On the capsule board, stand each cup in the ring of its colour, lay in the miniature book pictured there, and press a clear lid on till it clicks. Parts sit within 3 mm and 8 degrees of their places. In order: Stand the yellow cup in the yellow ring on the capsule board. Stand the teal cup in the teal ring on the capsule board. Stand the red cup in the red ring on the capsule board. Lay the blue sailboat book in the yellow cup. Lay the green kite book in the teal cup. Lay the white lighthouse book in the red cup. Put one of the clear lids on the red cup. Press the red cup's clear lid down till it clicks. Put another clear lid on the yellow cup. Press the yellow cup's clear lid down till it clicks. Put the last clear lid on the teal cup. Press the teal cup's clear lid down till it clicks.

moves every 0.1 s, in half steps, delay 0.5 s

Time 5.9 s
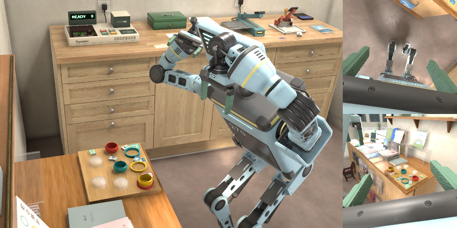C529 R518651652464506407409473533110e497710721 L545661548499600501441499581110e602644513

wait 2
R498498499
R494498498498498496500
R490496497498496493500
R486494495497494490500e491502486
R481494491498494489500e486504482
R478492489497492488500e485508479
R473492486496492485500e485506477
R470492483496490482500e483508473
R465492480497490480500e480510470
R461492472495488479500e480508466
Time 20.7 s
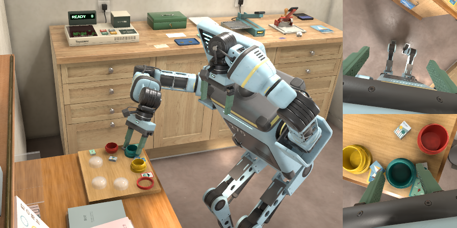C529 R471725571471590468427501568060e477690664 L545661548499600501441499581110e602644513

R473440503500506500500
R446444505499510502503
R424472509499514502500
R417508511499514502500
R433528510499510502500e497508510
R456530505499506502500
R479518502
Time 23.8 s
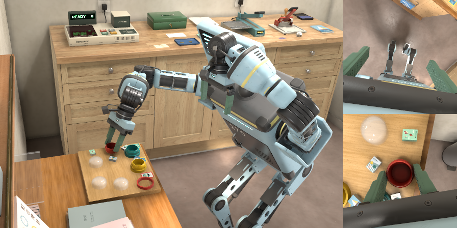C529 R451725574466589470436501577050e477691665 L545661548499600501441499581110e602645513

R562494419500490500500
R560498418500490500500e523490428
R560504418500490500500e528490428
R560510418499490502500
R561520420500490500500
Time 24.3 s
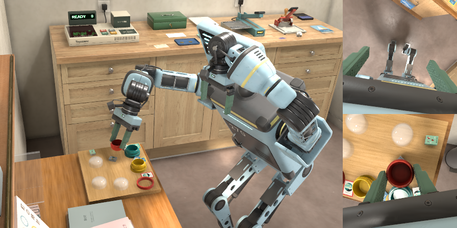C529 R461714560468589468430501571050e479685650 L545661547499600501441499581110e602645513

R557522425500492500500
R546522437498494499500
R532518456497496500500
R515510479
hold
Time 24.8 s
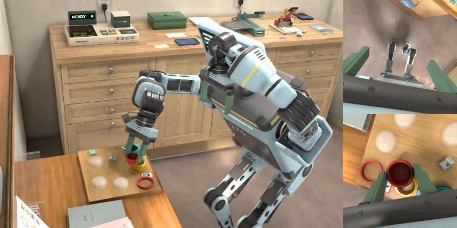C529 R477715538471589465424500564050e487684629 L545661548499600501441499581110e602644513

R500500500
hold
R500502500
R500512503
R500522503
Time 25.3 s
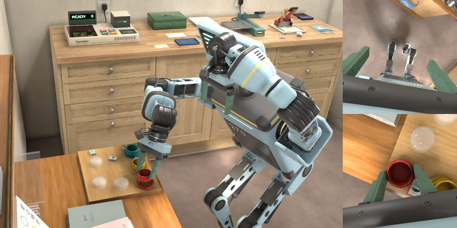C529 R486719526473589464421501561050e492686621 L545661547499600501441499581110e602644513

R502524501
R502520501
R500514500
R500508500500500500509
hold
hold
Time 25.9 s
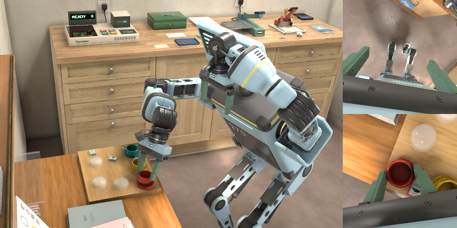C529 R486722526473589463421501561050e491688621 L545661548499600501441499581110e602644513

hold
hold
hold
R500480500
R498460503501498498500
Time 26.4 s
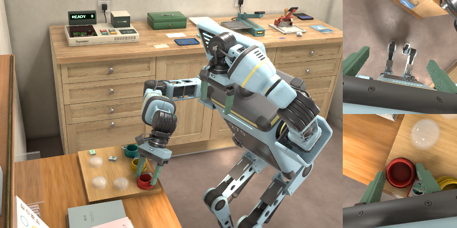C529 R486725526473589464421501561059e491689621 L545661548499600501441499581110e602644513

R495458521504490498500
R488470541508482496472
R481482556510476493500
R480492565510472493500
R479500569512472494500
R480502572512472494500
R477506575512472494500
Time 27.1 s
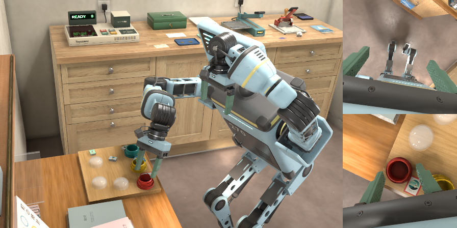C529 R486718529475590464418501557058e491686622 L545661547499600501441499581110e602644513

R478510578512474497500
R480510567510480497500
R486508547507486498500
R492506524
hold
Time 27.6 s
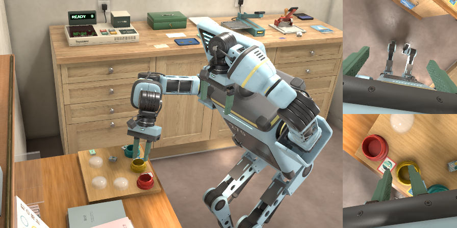C529 R480717549490595469405501532031e482687640 L545661548499600501441499581110e602644513

hold
hold
R501520498
R500538497500502500500
R498540499
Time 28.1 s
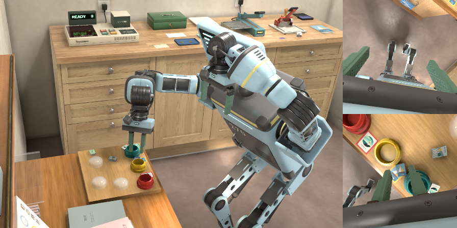C529 R476719560495596474402501522031e479689648 L545661548499600501441499581110e602644513

R500526500
R500516500
R500508500e500496500
hold
R500500500
hold
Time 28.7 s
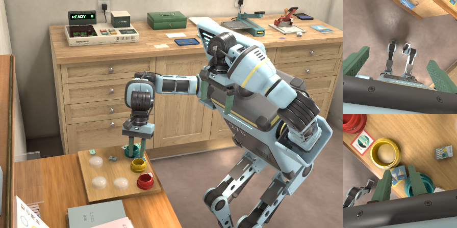C529 R476724559495596474403501523031e479692648 L545661547499600501441499581110e602644513

R500500500500500500497
R500500500
R500500500500500500497
hold
R500500500500500500497
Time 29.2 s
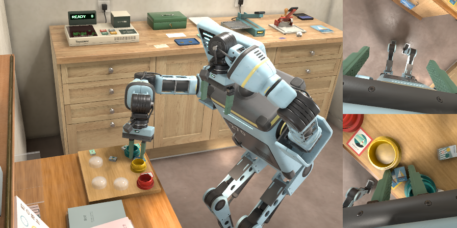C529 R476727559495596474403501523031e479692649 L545661548499600501441499581110e602644512

hold
R500500500500500500497
hold
R500500500500500500497
hold
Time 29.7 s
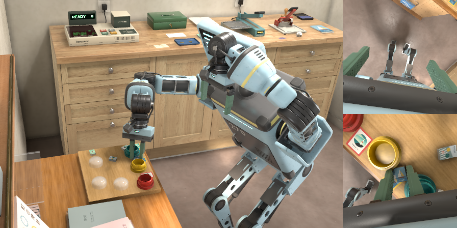C529 R476727559495596474403501523025e479692649 L545661548499600501441499581110e602644512

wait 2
R500476500
R498454499500504500500
R500448493500520500500
R499460487500540500500
R500476483502554501500
R501488478502562501500
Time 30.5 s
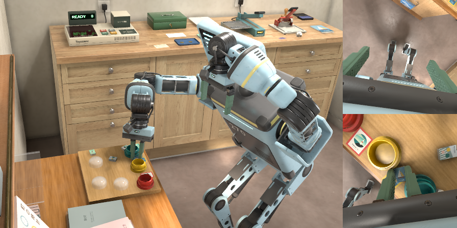C529 R476727559495596474403501523019e479692649 L545661548499600501441499581110e602644512

R502496477500564500500
R504500478500564500500
R504504478500564500500
R505504476500562500500
R505506479502552501500
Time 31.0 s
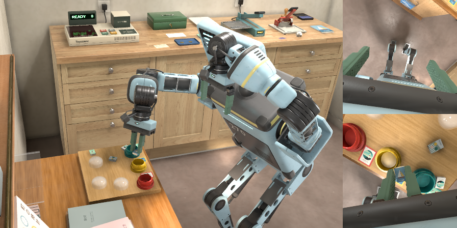C529 R476716556485597478418500557019e482684642 L545661548499600501441499581110e602644513

R503508482500536503500
R501506491499518502500
hold
R500500500
R500500500500500500500
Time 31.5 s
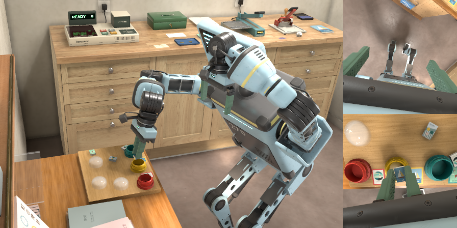C529 R478717550476597490461500592019e487682630 L545661547499600501441499581110e602644513

hold
R501508498
R503516500
R502516501
R499512502
R500508500
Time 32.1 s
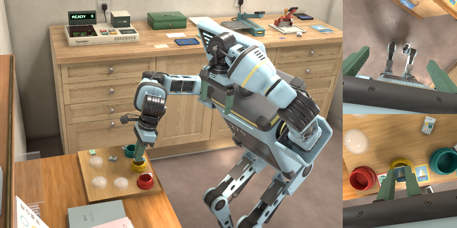C529 R478718549475596491469501595019e488682629 L545661548499600501441499581110e602644513

R500506500501500498507
hold
hold
hold
hold
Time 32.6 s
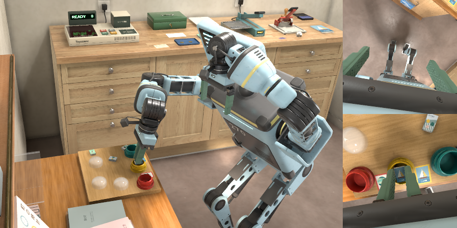C529 R478721549475596491469501595019e488684629 L545661548499600501441499581110e602644512

hold
R489486505498498499500
R475472511500496497500
R448474524502496494500
R425488535504496491514
R412496539504494491500
R412500539503494492500
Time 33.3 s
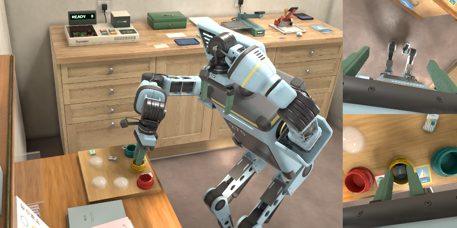C529 R477720549476597491468501595026e487684629 L545661547499600501441499581110e602644512

R413502541503494492500
R414504539503494492500
R412508539503494492500
R417510539505494494500
R432510532
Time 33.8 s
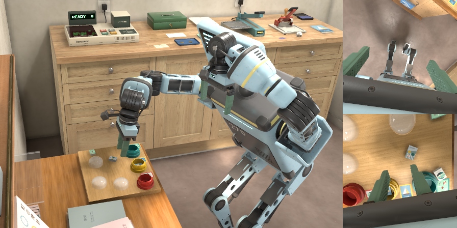C529 R458717558484598493464501593040e485683634 L544661548499600501441499581110e602644512

R452506522501498498500
R475504511
R490502503
hold
hold
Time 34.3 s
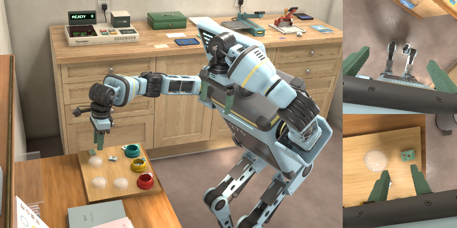C529 R438718567491599495459501591040e486684631 L545661548499600501441499581110e602644512

R501518498
R503536500
R502540501
R500528500500502500500
R500516500
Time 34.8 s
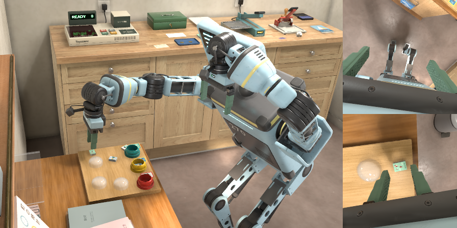C529 R433719569491599495459501591040e488684627 L545661548499600501441499581110e602644512

R501508498
hold
hold
R500500500500500500497
hold
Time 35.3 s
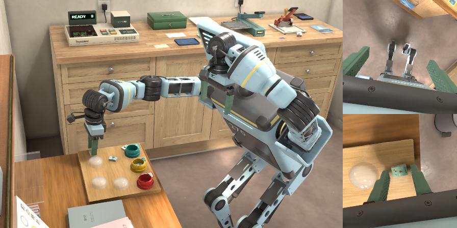C529 R433727569491599495460501592040e486688630 L545661548499600501441499581110e602644512

hold
R499500502500500500497
hold
R500500500500500500497
hold
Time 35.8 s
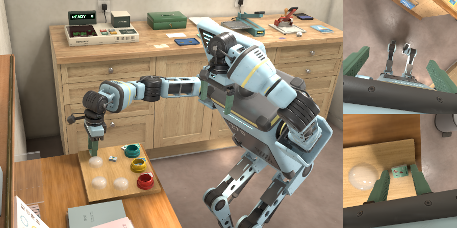C529 R433727569491599495460501592037e486688631 L545661548499600501441499581110e602644512

R500500500500500500497
hold
R500500500500500500497
hold
hold
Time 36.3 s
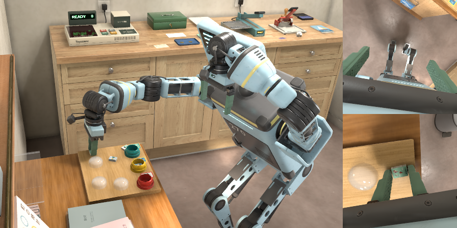C529 R433727569491599495460501592031e486688631 L545661548499600501441499581110e602644512

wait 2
R504478501500504500500
R509460501500512500500
R522456501500534500500
R533466502500556500500
R539476504500566500500
R542484506500568500500
R546490504501566498500
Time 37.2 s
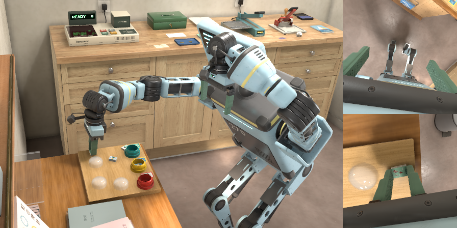C529 R434724569491599495462501592027e486686631 L544661548499600501441499581110e602644512

R549492504501568498500e497490515 Le499500502
R552494503500568500500
R554496505500568500500
R556498504500568500500e499482514
R558502503501568498500e502478514
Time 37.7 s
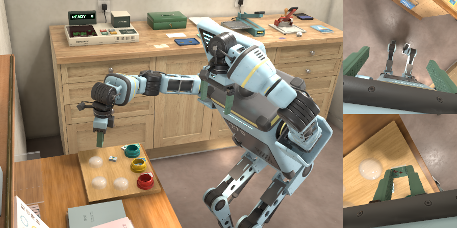C529 R442717570490599500508501600027e485683635 L545661548499600501441499581110e602644512

R560502502501566498500e503476512
R560504502500564500500e502480511
R553506502500554500500e503480510
R542508501500538497500e504480508
R524504501500520497500
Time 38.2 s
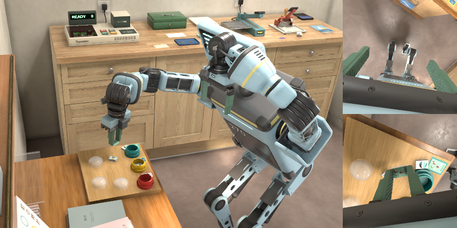C529 R456716571492600506565501576027e484681639 L545661548499600501441499581110e602644513

R507502500500508500500
R500500500
hold
hold
R500508500
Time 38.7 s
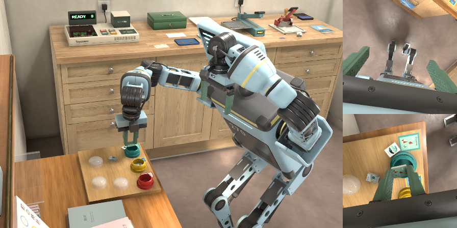C529 R471718572497600509594500534027e484675642 L545661548499600501441499581110e602644512

R500516500500498500500
R499518502
R499514502
R502508501
R500506500500500500507
R500502500
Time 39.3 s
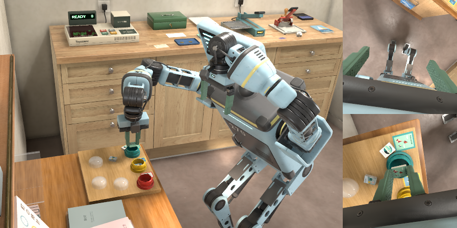C529 R472718572497600509595500531027e484675642 L545661548499600501441499581110e602644513

hold
hold
R500500500
hold
hold
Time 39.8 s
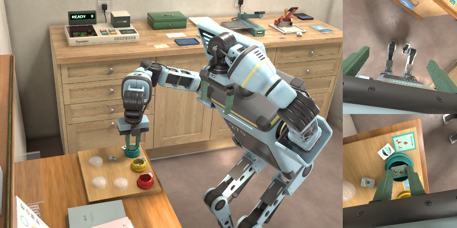C529 R472722572497600509595500531034e484676642 L545661548499600501441499581110e602644513

R499486502503496500500
R494474505506490502500
R486474512511476505500
R477484521519462509506
R473494527521456513500
R472502529519456514500
R476506527516464512500
R481506519511476508500
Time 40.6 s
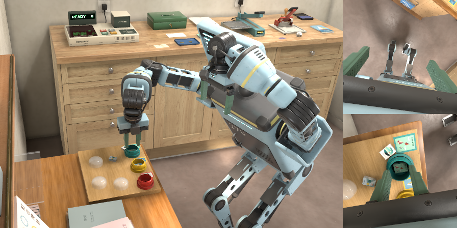C529 R471718573495599512593500537034e485674641 L545661548499600501441499581110e602644513

R490504510506488505500
hold
hold
R502520501
R502538501
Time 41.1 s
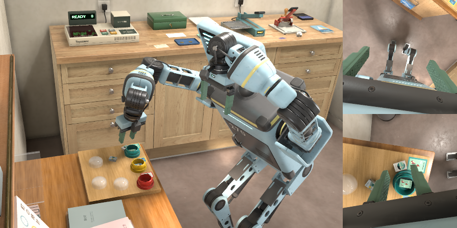C529 R464718579478595524574500567040e485673643 L545661548499600501441499581110e602644513

R499540502
R499530502499500502500
R500518500
R501508498
hold
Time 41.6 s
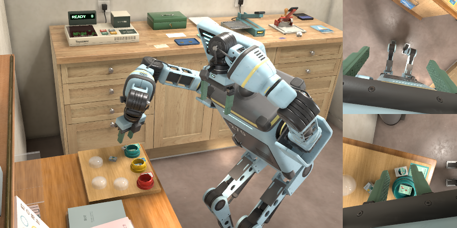C529 R464721580476594525572500570040e484674643 L545661548499600501441499581110e602644513

R500502500
R500500500500500500497
hold
R500500500500500500497
hold
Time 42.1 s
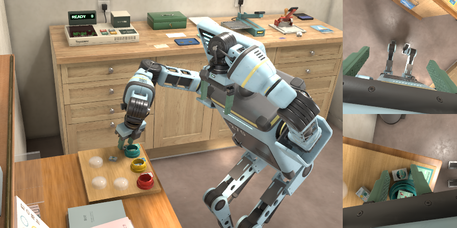C529 R464727580476594524572501570040e483676644 L545661548499600501441499581110e602644513

R502500501500500500497
hold
R500500500500500500497
hold
R500500500500500500497
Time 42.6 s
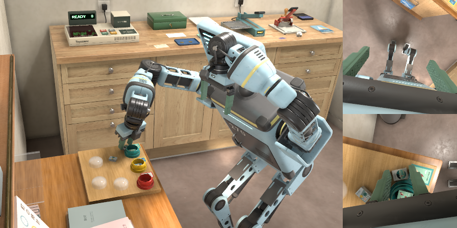C529 R464727580476594524572501570034e483677644 L545661548499600501441499581110e602644513

hold
hold
hold
R498476499
R498450499
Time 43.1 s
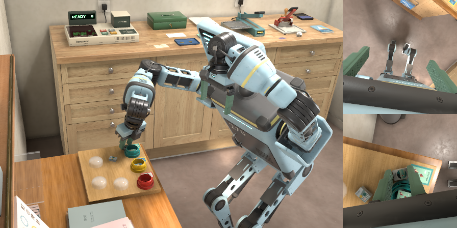C529 R464727580476594524572501570027e483677644 L545661548499600501441499581110e602644513

R502432494500494500500
R504432488500482500500
R506452475500462500500
R509480467500444500500
R511494461500434500500e503492500
R512498459500432500500
R515498456500434500500
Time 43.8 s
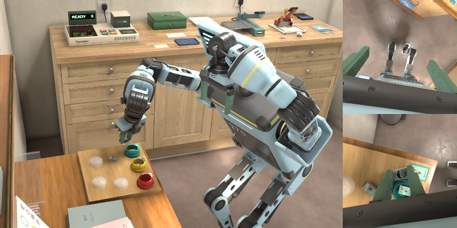C529 R464716580475594523569501572027e485671643 L545661548499600501441499581110e602644513

R516500455500434500500
R517500453498434499500
R519502454497434500500
R517502456497434500500
R519502454500434500500
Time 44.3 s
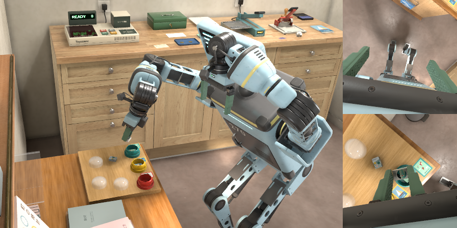C529 R467711570466594507522500598027e486670642 L545661548499600501441499581110e602644513

R520502453500434500500
R523504452500432500500
R523504452500434500500
R523504452497434500500
R524508451497434500500e504516478
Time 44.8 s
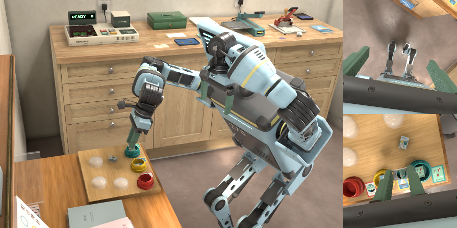C529 R471711558468594485461501592027e485673641 L545661548499600501441499581110e602644513

R524508451500432500500
R525508449500432500500
R525510449499434502500
R528514448499434502500
R529516447500436500500
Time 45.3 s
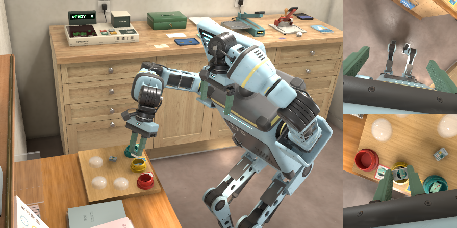C529 R477712545482593469415501552027e486677636 L545661548499600501441499581110e602644513

R524516453500448500500
R519512464497462500500
R509508484499480502500
R502502497
R500498500500500500500
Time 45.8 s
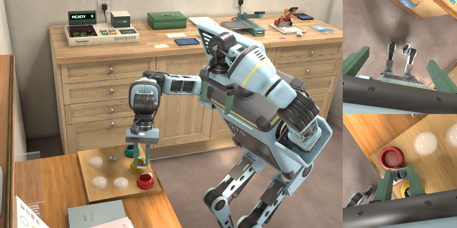C529 R484715531503593464400500492027e491683623 L545661548499600501441499581110e602644513

hold
hold
R499508502
R498516503
R498516503
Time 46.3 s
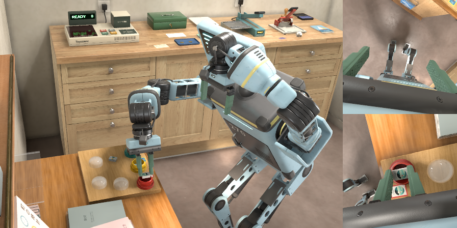C529 R488717525511593466405500469027e495685617 L545661548499600501441499581110e602644513

R499512502
R499510502
R500506500500500500507
R500502500
hold
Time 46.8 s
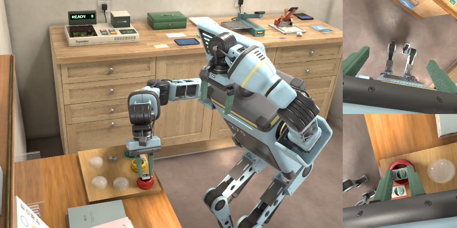C529 R487719525511593465405500469027e494686618 L545661548499600501441499581110e602645513

hold
hold
hold
hold
hold
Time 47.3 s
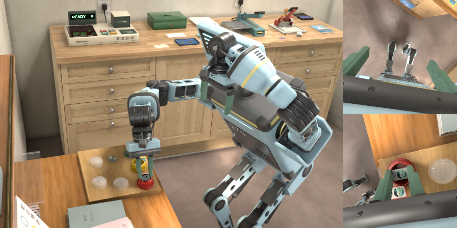C529 R487721525511593466405500470027e493687618 L545661548499600501441499581110e602645513

R496484499498508499500
R487472498497518500500
R472474494494536501500
R459486492491554499531
R451494492491560499500
R447498491490562500500
R444502491490564503500
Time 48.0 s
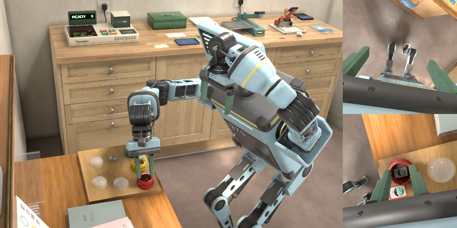C529 R486718525509593464403500476034e493685619 L545661548499600501441499581110e602644513

R446504493490562503500
R453508493492550504500
R462510494495536504500
R480506497496518502500
hold
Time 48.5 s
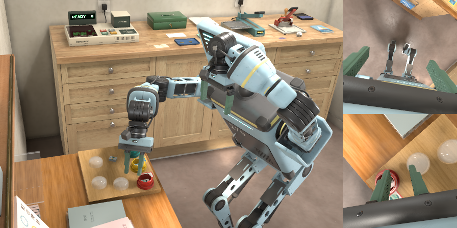C529 R475716523490590457403501524034e492683621 L545661548499600501441499581110e602644513

R499500502500500500500
hold
hold
R501524498
R502544501
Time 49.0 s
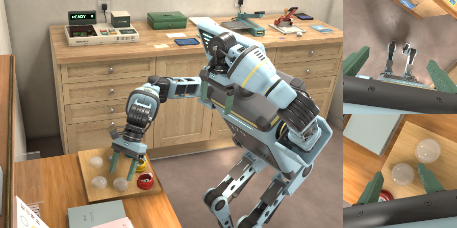C529 R465718522474587458416501555065e494683619 L545661548499600501441499581110e602644513

R502546501
R500532500500500500497
R500520500
R500510500
hold
R499500502500500500497
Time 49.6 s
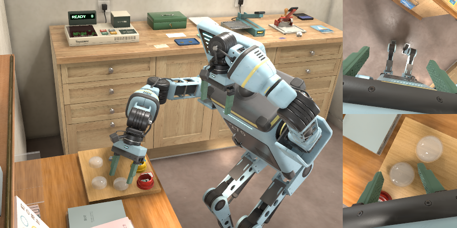C529 R465724522474587458416501555065e492686620 L545661548499600501441499581110e602645513

hold
R500500500500500500497
hold
R500500500500500500497
hold
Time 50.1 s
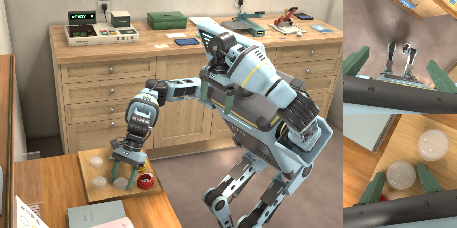C529 R465727522474587459416501555060e492688620 L545661548499600501441499581110e602644513

R500500500500500500497
hold
R500500500500500500497
hold
hold
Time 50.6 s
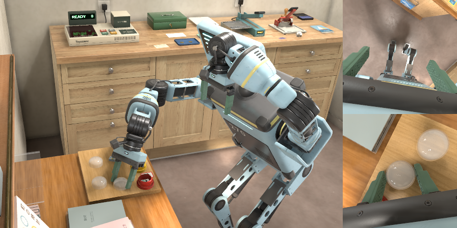C529 R465727522474587459416501555054e492688620 L545661548499600501441499581110e602644513

hold
R500500500500500500497
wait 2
R500480500
R507460500
R529448504500496500500
R554450507500492500500e499462514
R572466510500490500500
